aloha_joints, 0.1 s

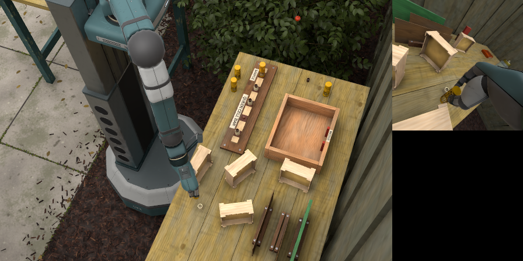R joints 47 70 105 -32 8, 432 -363 88, 7 5 -100, 60 -80 0, 9, tips 15 31 124, 15 66 125, 7 44 69. Torso joints 940. Camera 800 -906 1662, -25 42 -87, 92 39 -8
[0.812, 1.222, 1.826, -0.559, 0.144, 0.09, 0.015, 0.031, 0.124, 0.015, 0.066, 0.125, 0.007, 0.044, 0.069, 0.940]

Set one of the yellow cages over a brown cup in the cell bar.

[0.800, 1.086, 1.936, -0.533, 0.144, 0.00, 0.015, 0.034, 0.123, 0.016, 0.062, 0.124, 0.007, 0.043, 0.069, 0.940]
